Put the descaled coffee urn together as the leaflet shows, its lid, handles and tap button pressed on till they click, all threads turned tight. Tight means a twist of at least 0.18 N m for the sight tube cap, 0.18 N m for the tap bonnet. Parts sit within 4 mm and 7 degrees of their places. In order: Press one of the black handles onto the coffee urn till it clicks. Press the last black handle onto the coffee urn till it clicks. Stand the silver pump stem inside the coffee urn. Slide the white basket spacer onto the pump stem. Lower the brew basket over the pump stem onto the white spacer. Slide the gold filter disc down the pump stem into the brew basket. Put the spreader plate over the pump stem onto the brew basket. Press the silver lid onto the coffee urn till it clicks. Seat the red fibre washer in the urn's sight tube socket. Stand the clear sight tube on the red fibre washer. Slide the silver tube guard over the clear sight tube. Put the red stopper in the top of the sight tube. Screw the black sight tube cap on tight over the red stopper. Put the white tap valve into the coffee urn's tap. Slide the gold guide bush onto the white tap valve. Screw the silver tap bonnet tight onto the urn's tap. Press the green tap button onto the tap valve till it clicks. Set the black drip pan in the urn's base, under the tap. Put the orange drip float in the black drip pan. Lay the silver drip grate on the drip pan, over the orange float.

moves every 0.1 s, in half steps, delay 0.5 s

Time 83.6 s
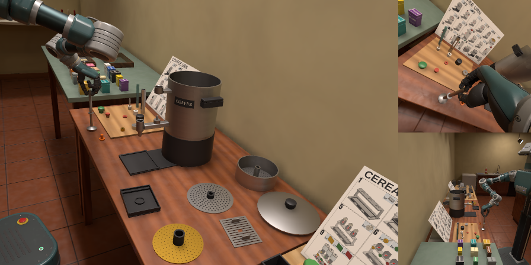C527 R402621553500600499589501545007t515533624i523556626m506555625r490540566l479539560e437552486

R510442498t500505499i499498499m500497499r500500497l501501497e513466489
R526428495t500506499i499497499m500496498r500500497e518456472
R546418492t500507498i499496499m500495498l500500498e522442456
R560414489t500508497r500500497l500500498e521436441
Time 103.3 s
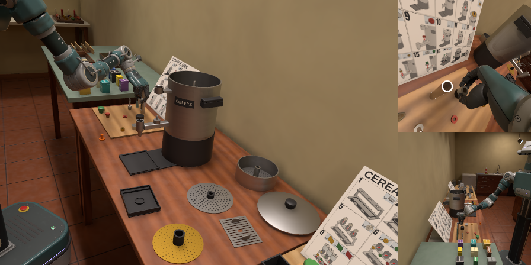C527 R451636593501600501588500452016t515532624i524562625m506564625r490541557l479540552e404595525

R546416440500480500500
R546416440500480500500
R548416440500480500500
R548418440499480498500
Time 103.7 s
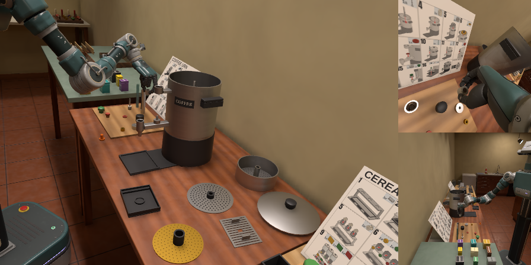C527 R460619581501600501594499465016t515532624i524562625m506564625r490542557l478541551e415591512

R549420437499480498500
R549422435500480500500
R552422434500480500500
R554428431500480500500t501510497i500495499m499494498
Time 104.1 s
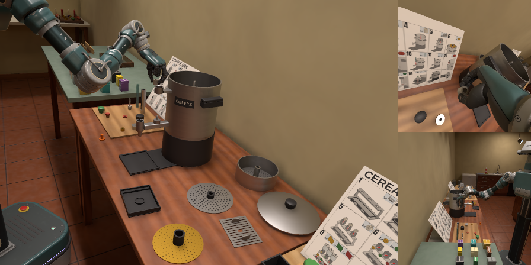C527 R470602569501600501598499479017t514532624i523562625m507565625r490543556l478542551e423584500

R555434429500480500500t502511497m499493498
R558442426500478500500t502512496
R563450422499478498500t502513496i499494498m500492497
R563468422499478498500t501513496
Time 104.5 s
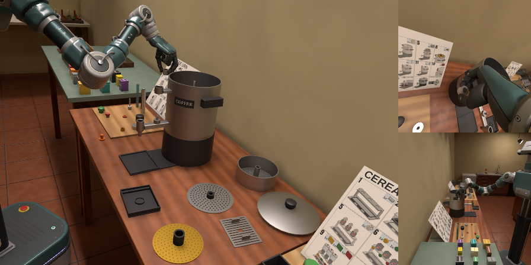C527 R481585557501600501600499494017t514532624i523562625m507565625r490543556l478542551e429575488

R561490422499480498500
R554510431499484498500
R542528446500488500500
R526536465500492500500
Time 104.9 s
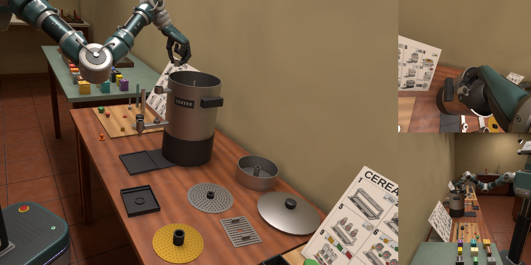C527 R493572543501600500600499509016t515532624i524562625m506564625r490543556l478542551e432567478

R511534483
R500522494
R496512499t500509498i499496499m500494498
hold
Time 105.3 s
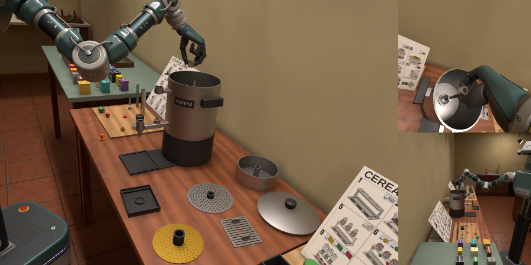C527 R506569528501600500597499523016t515532624i524562625m506564625r490543556l478542551e431565472

hold
R497498499
hold
hold
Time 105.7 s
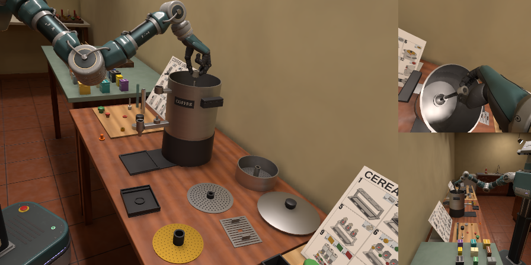C527 R510575523501600500596499527016t515532624i524562625m506564625r490543556l478542551e429568471

R496500499
R496504499
R496508499
R496510499
R496510499
R496510499
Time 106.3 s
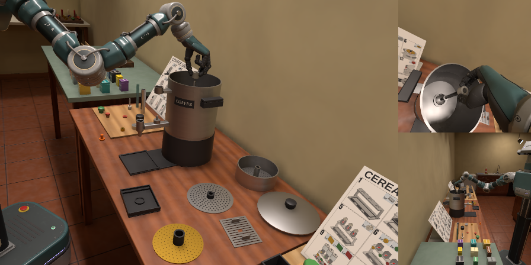C527 R510576523501600500596499527016t515531624i524562625m507564625r490543556l478542551e428568471

R497510499
R497510499
R497510499
R496508499
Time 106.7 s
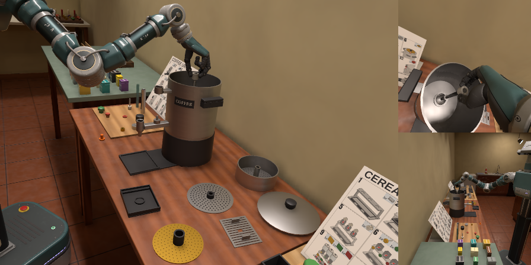C527 R510577523501600500596499527016t515531624i524562625m507564625r490543556l478542551e428569471

R496506499
hold
hold
hold
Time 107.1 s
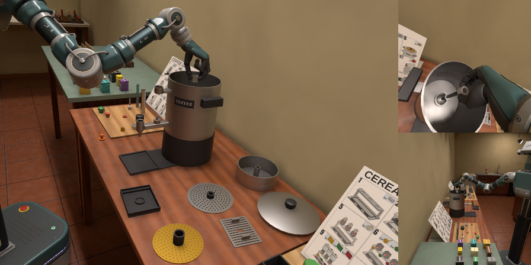C527 R510580523501600500596499527016t515531624i524562625m507564625r490543556l478542551e427570471

R498510501498500501500
R500524500
R500540500498500501500
R497550499
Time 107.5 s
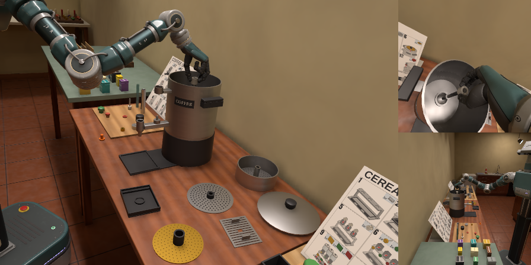C527 R510582523501600500596499527016t515531624i524562625m507564625r490543556l478542551e426571471

R496558499e483518495
R496562499
R497556497
R497546499
R497534499
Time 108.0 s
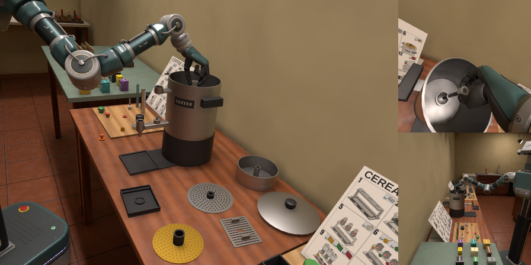C527 R510586524500600499596500527016t515531624i524562625m507564625r490543556l478542551e425572472

R497524499
R497512499t501510497i499497499
R496504499
hold
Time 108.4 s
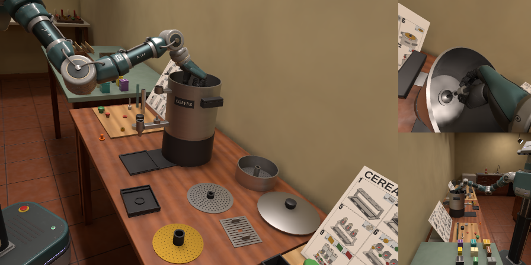C527 R510598524500600499596500527016t515531624i524562625m507564625r490543556l478542551e422576471

hold
Rt501507498m500496499
Rt500503500i500499500m500499500
Rt500499500i500501500m500501500
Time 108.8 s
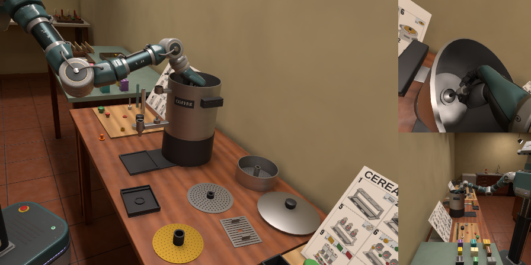C527 R511604523500600499596500527016t515531624i524562625m507564625r490543556l478542551e420578472

Rt500499500m500501500
Rt500498500i500502500m500502500
Rt500498500i500503500m500503500
Rt500494500i500506500m500506500r500499501l500499501
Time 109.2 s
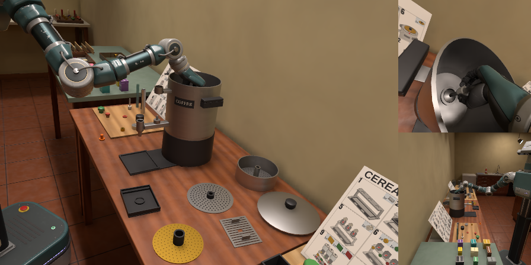C527 R510604524500600499596500527017t515531624i524562625m507564625r490543556l478542551e420578472

Rt500491500i500509500m500508500r501497503
Ri500508500m500506500r500498506l501498505
Rt500495500r500499504l501499504
R497498499r500500503l501498504
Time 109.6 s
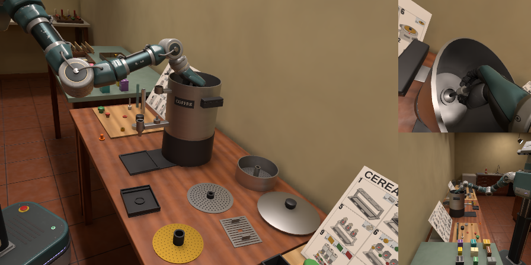C527 R510604524500600499596500527020t515529625i524563625m507566625r490543556l478542551e420578472

Rr500500502l500499505
Rr500500502
Rr500500502
R497494499r500500502
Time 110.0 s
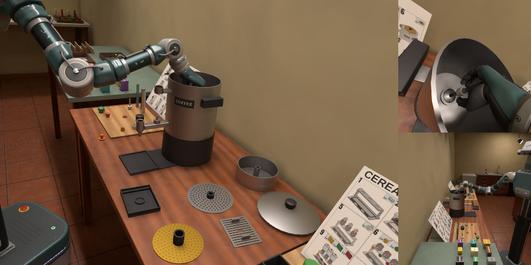C527 R510604524500600499596500527036t515521625i524572625m507574625r490540559l478540552e420578471

R497480499r500500502
R496460499r500500502
R496440499
R496426499
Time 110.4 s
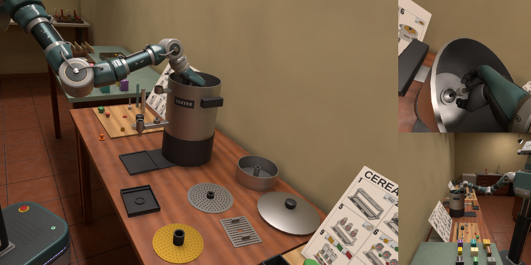C527 R511604523500600499596500527039t515520625i524574625m507574625r490540563l478539558e420578472

R498414501
R498410501
R496416499
R496426499
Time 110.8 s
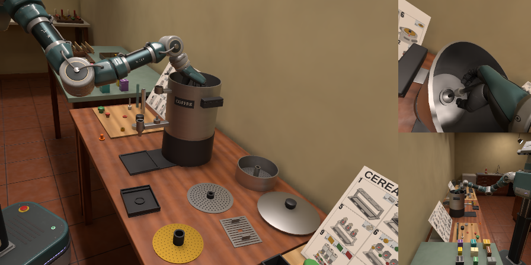C527 R511601523500600499596500527039t515520625i524574625m507574625r490540565l478539560e421577471

R496440499
R497454499
R497474499
hold
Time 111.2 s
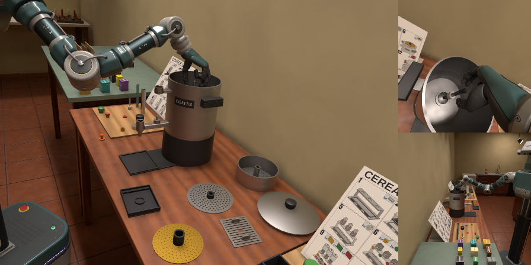C527 R510584524501600499596500527039t515520625i524574625m507574625r490540566l478539560e426571471

hold
hold
B500499500
B499497500
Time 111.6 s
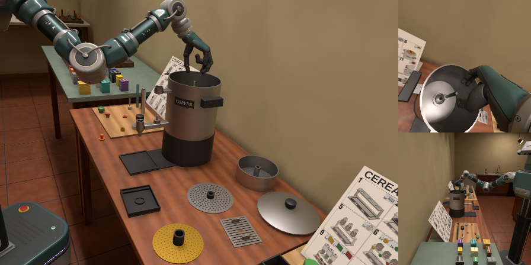C527 R510572523501600499596500527039t515520625i524574625m507574625r490540566l478539560e430566472

B497494500
B496490500
B495486500
B494482500
B493479500
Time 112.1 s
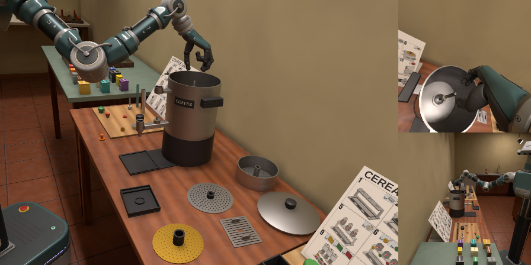C527 R510571523500600499596500527039t515520625i524574625m507574625r490540566l478539560e431565472

B492476500
B490473500
B489470500
B488468500
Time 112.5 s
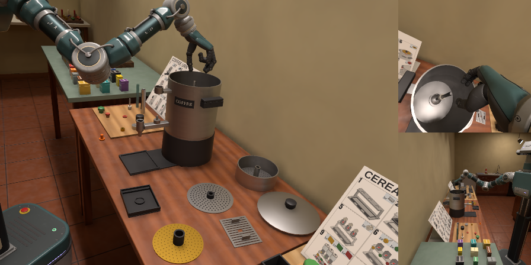C527 R513571520500600499596500527039t515520625i524574625m507574625r490540566l478539560e433565469

B488465499
B487462500
B486460500
B485458500
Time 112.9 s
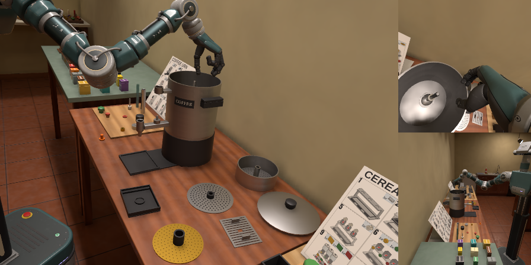C527 R520571512500600499596500527039t515520625i524574625m507574625r490540566l478539560e440565461

B484456499
B483454500
B483453500
B483451500
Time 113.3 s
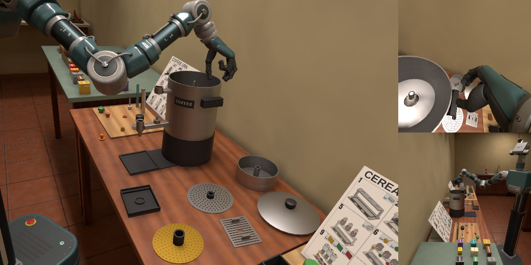C527 R531571500500600499596500527039t515520625i524574625m507574625r490540566l478539560e450565450

B482450499
B482449500
B482449500
B482449500
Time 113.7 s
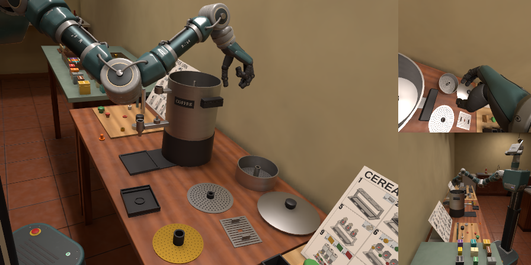C527 R544571485500600499596500527039t515520625i524574625m507574625r490540566l478539560e462565436

B482449499
B482449500
B482449500
B482450500
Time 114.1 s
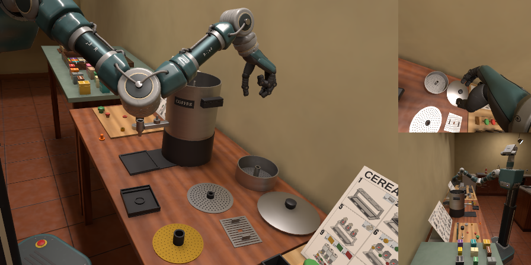C527 R556571471500600499596500527039t515520625i524574625m507574625r490540566l478539560e477565419

B482451499
B483452500
B483453500
B484455500
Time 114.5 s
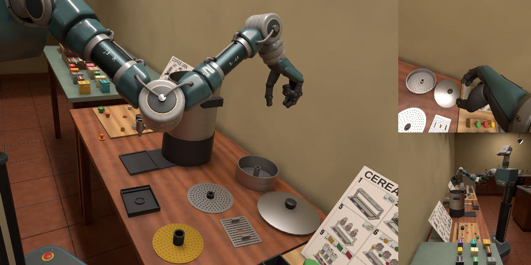C527 R573571452500600499596500527039t515520625i524574625m507574625r490540566l478539560e491565403

B485457499
B486459500
B486461500
B487464500
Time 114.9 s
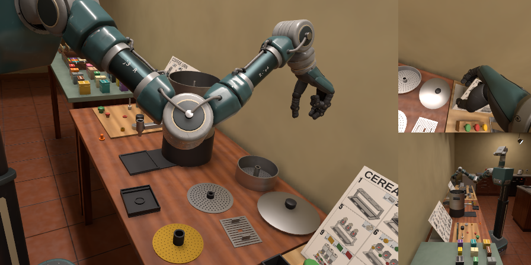C527 R587571436500600499596500526039t515520625i524574625m507574625r490540566l478539560e506565386

B488466500
B489469500
B490472500
B491475500
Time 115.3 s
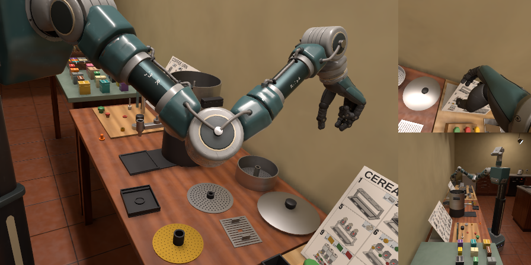C527 R599571422500600499596500526039t515520625i524574625m507574625r490540566l478539560e518565372

B492478500
B493481500
B495485499
B496489500
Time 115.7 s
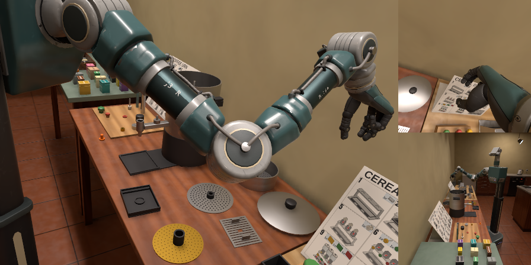C527 R609571411500600499596500526039t515520625i524574625m507574625r490540566l478539560e528565361

B497492500
hold
hold
hold
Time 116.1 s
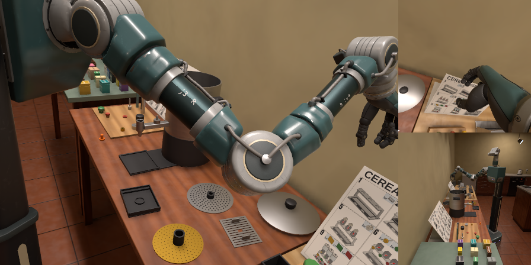C527 R615571404500600499596500526039t515520625i524574625m507574625r490540566l478539560e535565353

hold
hold
hold
R490510514500494500500t500502500m500499500
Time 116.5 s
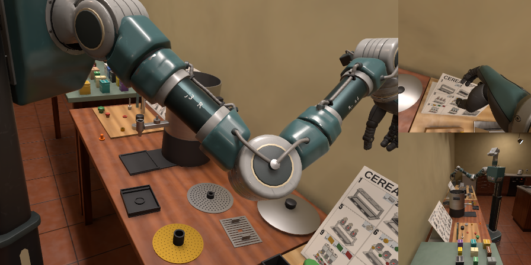C527 R617571402500600499596500526039t515520625i524574625m507574625r490540566l478539560e537565350

R481524535500486500500t501507499i500498500m500497499r500500499l501500499
R471538555500480500500t500502500m500498500r500500501l501500500
R468546565500474500500t500504500m500498500r500501500
R464556577500470500500t500498500i500499500r500500501
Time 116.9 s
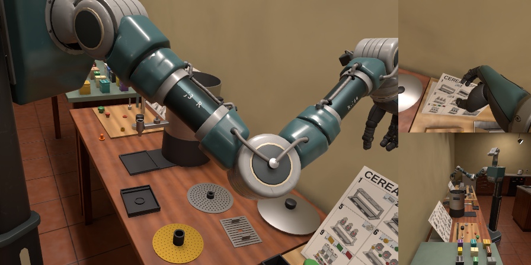C527 R617571402500600499596500526039t515520625i524574625m507574625r490540566l478539560e537565350

R461560585502468499500t500499500
R458562588502466499500
R458562588502466499500
R458562588502466499500
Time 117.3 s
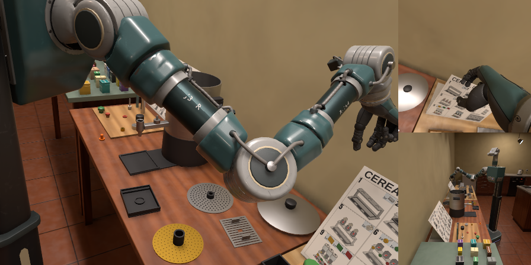C527 R613577410500600499593500536034t515523624i524572625m507572625r490540566l479539559e536567352

R458564588502466499500
R460564587502466499500
R460564587502466499500
R460562587502466499500
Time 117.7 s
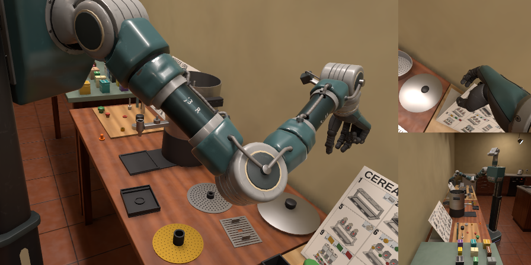C527 R606590427500600499582500557034t515522624i524572625m507572625r490540566l479539560e535572355

R458562588502466499500
R458562588502466499500
R458562588502466499500
R460562587502466499500
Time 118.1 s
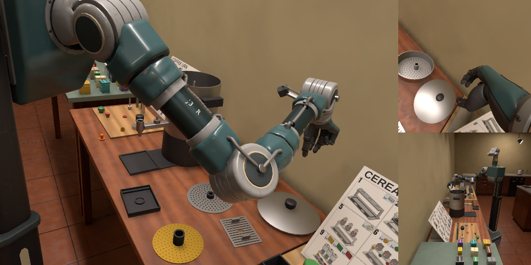C527 R598603445501600499566500575034t515522624i524572625m507571625r490540566l479539560e533577363

R461564585500466500500
R461564580500468500500
R464562575502472499500
R469556560502476499500
